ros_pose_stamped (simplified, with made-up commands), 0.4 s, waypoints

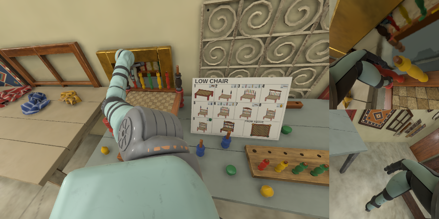R 534 -212 333, -1 0 -100, 100 0 -1, 81, tips 13 -10 103, 18 89 104, 3 90 105. L -65 859 216, -3 2 -100, 21 -98 -3, 12, tips 12 -26 104, 20 -52 105, 5 -50 105. Base. Head 81 43. Camera 75 84 641, 2 72 -69, 98 -15 -14
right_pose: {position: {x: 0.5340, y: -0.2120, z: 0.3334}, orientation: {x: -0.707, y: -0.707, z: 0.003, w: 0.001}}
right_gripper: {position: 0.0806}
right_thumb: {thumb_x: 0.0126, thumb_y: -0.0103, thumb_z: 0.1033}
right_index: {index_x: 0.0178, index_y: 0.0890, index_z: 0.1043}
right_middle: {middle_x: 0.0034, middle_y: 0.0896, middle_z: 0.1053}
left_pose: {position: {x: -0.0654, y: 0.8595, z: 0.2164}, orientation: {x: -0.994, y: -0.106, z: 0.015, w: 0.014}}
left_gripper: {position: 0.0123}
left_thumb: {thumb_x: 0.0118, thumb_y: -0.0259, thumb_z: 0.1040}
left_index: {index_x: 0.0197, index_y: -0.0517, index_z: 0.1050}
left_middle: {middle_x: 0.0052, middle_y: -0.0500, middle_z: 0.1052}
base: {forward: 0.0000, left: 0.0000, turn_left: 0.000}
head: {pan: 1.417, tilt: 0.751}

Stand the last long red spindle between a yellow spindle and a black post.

right_pose: {position: {x: 0.5341, y: -0.2116, z: 0.3334}, orientation: {x: -0.707, y: -0.707, z: 0.001, w: 0.000}}
left_pose: {position: {x: -0.0653, y: 0.8598, z: 0.2083}, orientation: {x: -0.994, y: -0.106, z: 0.011, w: 0.010}}
left_gripper: {position: 0.0005}
left_thumb: {thumb_x: 0.0128, thumb_y: -0.0408, thumb_z: 0.0991}
left_index: {index_x: 0.0182, index_y: -0.0439, index_z: 0.1031}
left_middle: {middle_x: 0.0054, middle_y: -0.0433, middle_z: 0.1026}
base: {forward: 0.0000, left: 0.0003, turn_left: -0.001}
